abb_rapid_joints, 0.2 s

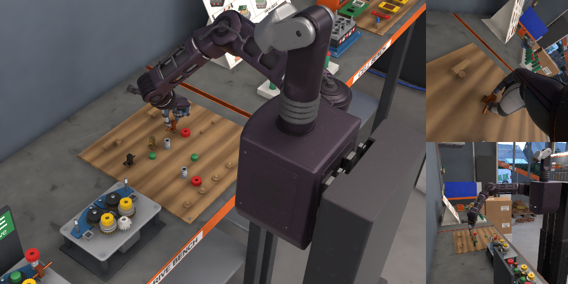R joints 95 24 -140 73 84 -73 144, 543 -269 926, 0 0 -100, 0 -100 0, 12, tips 13 22 104, 13 56 105, 5 37 63, -8 34 56, -18 33 50. Torso joints 767. Base. Camera -275 717 1990, 42 -61 -67, -81 -59 3
MoveAbsJ [94.5,24.1,-140.3,73.5,83.7,-73.2,143.7], vmax, fine, tool0;
g_MoveTo 11.8;
Set_thumb [13.0,22.1,104.2];
Set_index [13.1,56.3,105.4];
Set_middle [5.4,36.8,62.6];
Set_ring [-8.2,33.7,55.8];
Set_little [-18.0,32.9,50.1];
Set_torso [766.7];
Set_base [0.0,0.0,0.0];

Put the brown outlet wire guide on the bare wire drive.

g_MoveTo 5.4;
Set_thumb [13.0,26.1,104.2];
Set_index [13.1,51.3,105.4];
Set_middle [5.6,36.8,62.1];
Set_ring [-8.0,33.7,55.4];
Set_little [-17.8,32.9,50.2];
